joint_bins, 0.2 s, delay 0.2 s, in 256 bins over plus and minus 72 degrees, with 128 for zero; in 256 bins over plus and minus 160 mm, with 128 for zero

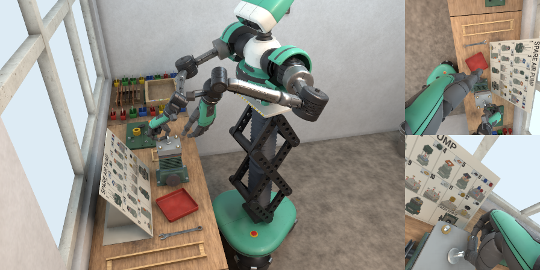R joints 71 10 -82 79 33 -92 91, 543 25 191, 0 0 -100, 91 -41 0, 1, tips 18 34 106, 18 57 108, 7 43 64, -9 41 57, -21 41 52. L joints 95 71 -72 90 -69 91 -49, 501 303 450, 32 -85 -41, 8 -41 91, 10, tips 69 -88 87, 29 -109 120, 5 -116 127, -18 -110 121, -41 -93 104. Torso joints 382. Base. Camera 838 1257 1057, -31 -77 -56, -91 40 -4

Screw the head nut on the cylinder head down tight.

128 128 128 128 128 128 128 0 128 129 127 128 127 127 128 129 127 128 129 127 128 128 128 128 128 128 128 128 128 128 26 128 128 128 128 128 128 128 128 128 128 128 128 128 128 128 128 128 128 128
